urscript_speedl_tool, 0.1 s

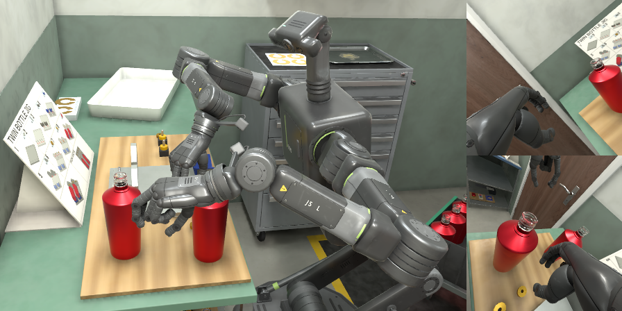R -74 615 992, 3 100 -6, -64 -2 -77, 40, tips 15 19 124, 24 74 126, 6 74 126, -10 40 66, -21 39 59. L -119 524 716, -42 91 0, 91 42 2, 40, tips 15 -19 124, 24 -75 126, 7 -74 125, -10 -40 66, -21 -39 59. Base. Camera 762, 2 46 89, 100 -5 0

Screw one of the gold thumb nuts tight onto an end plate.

speedl(in_tool([-0.020, -0.046, 0.208, 0.05, -0.12, -0.48]), a=5) # right
rq_move(147) # right
set_thumb([0.000, 0.000, 0.000]) # right
set_index([0.000, 0.000, 0.000]) # right
set_middle([0.000, 0.000, 0.000]) # right
set_ring([0.000, 0.000, 0.000]) # right
set_little([0.000, 0.000, 0.000]) # right
speedl(in_tool([0.000, 0.002, -0.003, 0.00, 0.00, 0.00]), a=5) # left
rq_move(148) # left
set_thumb([0.000, 0.000, 0.000]) # left
set_index([0.000, 0.000, 0.000]) # left
set_middle([0.000, 0.000, 0.000]) # left
set_ring([0.000, 0.000, 0.000]) # left
set_little([0.000, 0.000, 0.000]) # left
set_base([0.000, 0.000, 0.00])
